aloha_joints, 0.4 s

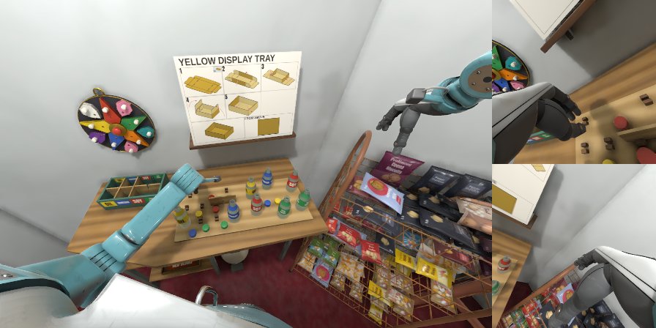R joints 87 46 -64 94 62 -86 43, 565 -254 394, 0 0 -100, 100 0 0, 96, tips 15 -12 123, 21 106 124, 4 106 125. L joints 13 27 -19 112 -9 -95 64, 450 334 114, 5 6 -100, -69 -71 -8, 17, tips 15 -31 125, 21 -63 126, 4 -63 126. Torso joints 441. Base. Camera 110 21 651, 69 19 -70, 26 -96 0
[0.219, 0.472, -0.325, 1.949, -0.155, -1.650, 1.122, 0.18, 0.015, -0.031, 0.125, 0.021, -0.063, 0.126, 0.004, -0.063, 0.126, 1.526, 0.798, -1.115, 1.648, 1.075, -1.503, 0.750, 1.00, 0.015, -0.012, 0.123, 0.021, 0.106, 0.124, 0.004, 0.106, 0.125, 0.441, 0.000, 0.000, 0.000]

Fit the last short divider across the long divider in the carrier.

[0.258, 0.439, -0.449, 1.954, -0.109, -1.550, 0.995, 0.18, 0.015, -0.031, 0.125, 0.021, -0.062, 0.126, 0.004, -0.063, 0.126, 1.527, 0.798, -1.115, 1.648, 1.075, -1.504, 0.750, 1.00, 0.015, -0.012, 0.123, 0.021, 0.106, 0.124, 0.004, 0.106, 0.125, 0.441, 0.000, 0.000, 0.000]
